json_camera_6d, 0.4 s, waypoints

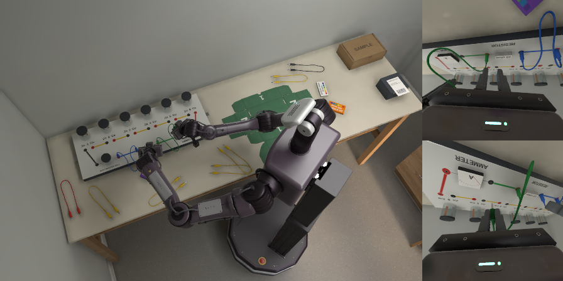R -180 -58 1839, -45 -4 89, -69 64 -32, 10. L -295 32 1806, -8 -22 97, -99 11 -6, 20. Base. Camera 2612, 0 -45 -89
{"right": {"position": [-0.180, -0.058, 1.839], "rotation": [0.560, 0.764, 0.321, -0.693, 0.644, -0.324], "gripper": 0.010}, "left": {"position": [-0.295, 0.032, 1.806], "rotation": [0.097, 0.969, 0.229, -0.992, 0.113, -0.057], "gripper": 0.020}, "base": [0.000, 0.000, 0.000]}

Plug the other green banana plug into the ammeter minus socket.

{"right": {"position": [-0.183, -0.037, 1.889], "rotation": [0.536, 0.781, 0.320, -0.715, 0.622, -0.320], "gripper": 0.000}, "left": {"position": [-0.328, 0.080, 1.755], "rotation": [0.095, 0.969, 0.230, -0.992, 0.110, -0.053], "gripper": 0.020}, "base": [0.000, 0.000, -0.001]}
